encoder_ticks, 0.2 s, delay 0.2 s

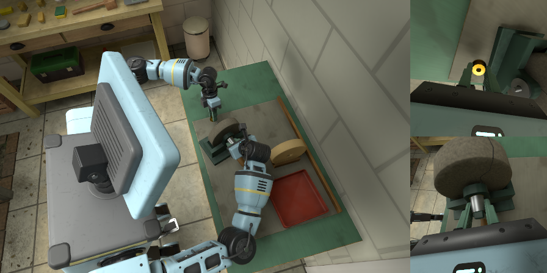R joints 88 2 -62 71 -93 74 -44, 509 141 975, -14 65 -74, 98 22 0, 27. L joints 96 63 -79 97 -80 80 39, 488 323 934, -4 -32 -95, 13 -94 31, 27. Torso joints 450. Base. Camera 289 -301 1922, 11 47 -87, 94 -33 -6
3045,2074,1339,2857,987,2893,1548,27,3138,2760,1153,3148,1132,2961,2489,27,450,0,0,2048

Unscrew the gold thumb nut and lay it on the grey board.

3045,2074,1339,2858,986,2892,1549,0,3160,2711,1098,3192,956,3020,2525,22,450,0,0,2048
